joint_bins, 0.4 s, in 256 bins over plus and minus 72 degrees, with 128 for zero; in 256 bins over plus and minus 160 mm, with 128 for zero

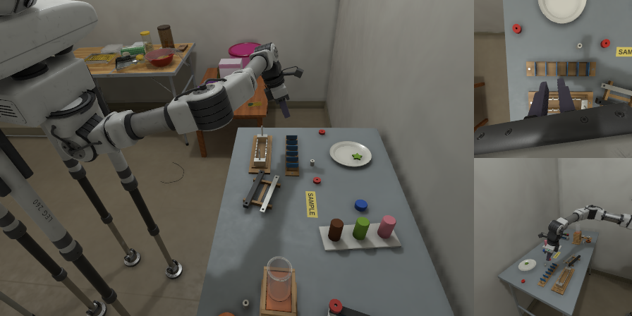R joints -8 104 -96 84 -93 83 66, 682 456 177, 30 6 -95, 42 -90 8, 17. Torso joints 623. Base. Camera 859 -423 736, -31 69 -65, 94 34 -9

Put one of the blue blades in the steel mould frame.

113 122 123 110 121 124 146 39 128 128 128 128
